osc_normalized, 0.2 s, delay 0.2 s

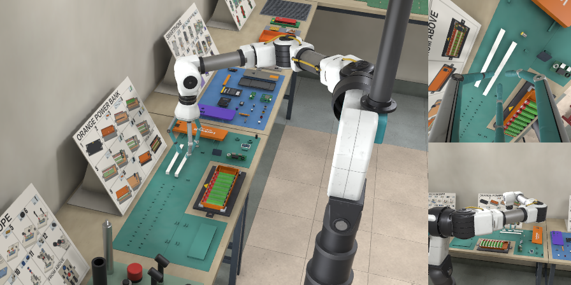R 558 -293 55, -1 0 -100, -100 1 1, 30, tips 0 -21 200, 19 11 199, -18 11 199. Base. Camera 65 1356 1227, 20 -81 -55, -96 -27 6

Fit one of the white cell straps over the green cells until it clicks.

[0.000, 0.000, 0.000, 0.000, 0.000, 0.000, 0.66, 0.000, 0.000, 0.000, 0.000, 0.000, 0.000, 0.000, 0.000, 0.000, 0.000, 0.000, 0.000]
